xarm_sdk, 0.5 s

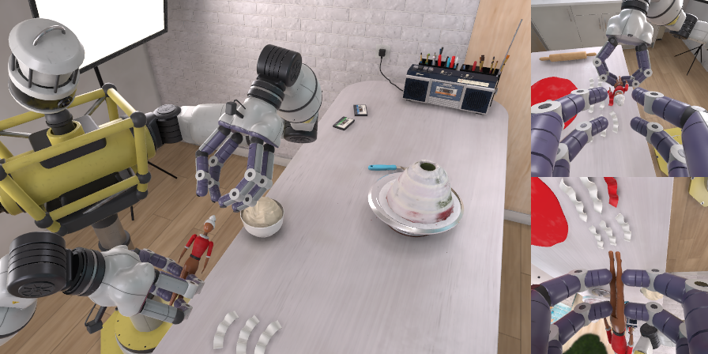R 743 54 255, -2 64 -77, -97 -20 -14, 13, tips 30 -23 211, 29 16 207, -29 19 207, -29 -24 212. L 690 214 413, 24 -73 -64, -95 -31 0, 41, tips 29 33 234, 29 -33 235, -29 -33 235, -29 33 235. Camera 1325 -68 1004, -66 42 -62, 59 81 -7
right.set_servo_cartesian([743.3, 54.0, 255.4, -169.6, 38.3, -72.0])
right.set_gripper_position(56)
right.move_thumb(29.6, -23.2, 211.0)
right.move_index(29.5, 15.7, 206.9)
right.move_middle(-29.5, 18.7, 207.2)
right.move_ring(-29.5, -24.4, 211.5)
left.set_servo_cartesian([689.8, 214.0, 412.9, -180.0, -50.0, -72.1])
left.set_gripper_position(172)
left.move_thumb(29.5, 33.1, 234.4)
left.move_index(29.5, -33.2, 234.5)
left.move_middle(-29.5, -33.1, 234.5)
left.move_ring(-29.5, 33.2, 234.7)

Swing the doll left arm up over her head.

right.set_servo_cartesian([743.4, 54.0, 255.4, -169.6, 38.4, -72.0])
right.set_gripper_position(0)
right.move_thumb(29.6, -10.7, 202.5)
right.move_index(29.5, 4.6, 202.8)
right.move_middle(-29.5, 5.6, 202.2)
right.move_ring(-29.5, -4.2, 200.3)
left.set_servo_cartesian([691.3, 208.0, 406.6, -186.6, -50.1, -63.2])
left.set_gripper_position(173)
left.move_index(29.5, -33.8, 235.0)
left.move_middle(-29.5, -32.8, 235.0)
left.move_ring(-29.5, 33.5, 234.9)
